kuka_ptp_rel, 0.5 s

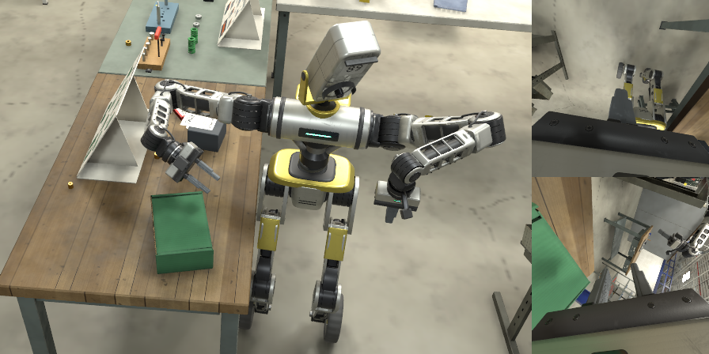R joints 110 117 -105 127 -35 66 165, 291 -284 1034, 32 86 -39, -45 50 74, 36. L joints 139 49 -125 112 -52 91 50, 347 219 1052, -18 0 -98, -3 -100 1, 0. Torso joints 370. Base. Camera 1606 -31 2199, -76 -6 -65, -13 99 7

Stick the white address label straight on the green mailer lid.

SET_base({forward 0.0, left 0.0, turn_left -3.74})
